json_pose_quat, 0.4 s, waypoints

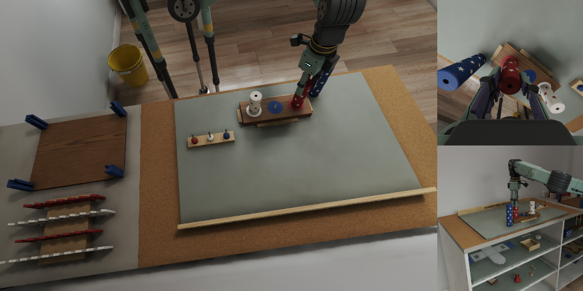R 697 152 139, 0 0 -100, 19 -98 0, 36. Base. Camera 935 -266 682, -37 15 -92, 54 84 -8
{"arm": {"position": [0.697, 0.152, 0.139], "rotation": [0.001, -0.995, -0.096, -0.001], "gripper": 0.036}, "base": [0.000, 0.000, 0.000]}

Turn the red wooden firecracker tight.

{"arm": {"position": [0.696, 0.153, 0.137], "rotation": [0.001, -0.997, -0.075, -0.001], "gripper": 0.027}}
